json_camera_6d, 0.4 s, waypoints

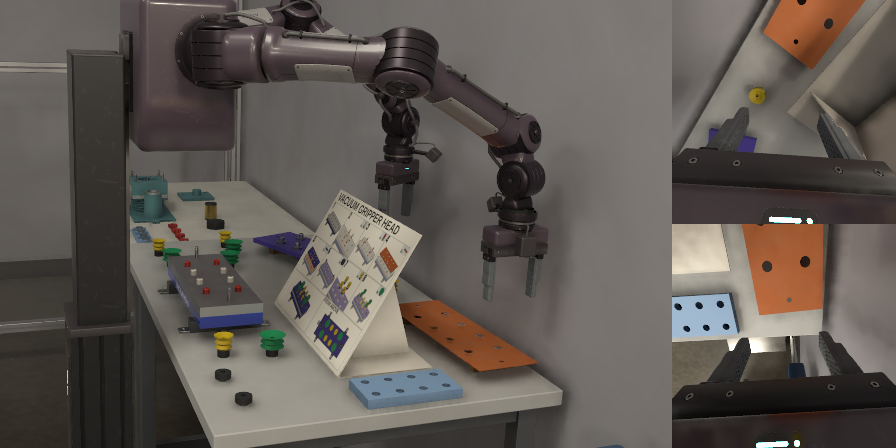R 315 122 1556, -5 97 23, 93 -4 37, 80. L 132 -23 1925, -4 97 23, -60 16 -78, 80. Base. Camera 640, 4 -97 -23
{"right": {"position": [0.315, 0.122, 1.556], "rotation": [-0.373, -0.232, 0.898, 0.926, -0.043, 0.374], "gripper": 0.080}, "left": {"position": [0.132, -0.023, 1.925], "rotation": [0.799, 0.175, -0.575, -0.599, 0.161, -0.784], "gripper": 0.080}, "base": [0.000, 0.000, 0.000]}

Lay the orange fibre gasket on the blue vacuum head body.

{"right": {"position": [0.330, 0.210, 1.564], "rotation": [-0.387, -0.226, 0.894, 0.921, -0.052, 0.386], "gripper": 0.080}, "left": {"position": [0.156, 0.067, 1.928], "rotation": [0.538, 0.213, -0.816, -0.842, 0.093, -0.532], "gripper": 0.080}, "base": [0.000, 0.000, 0.000]}
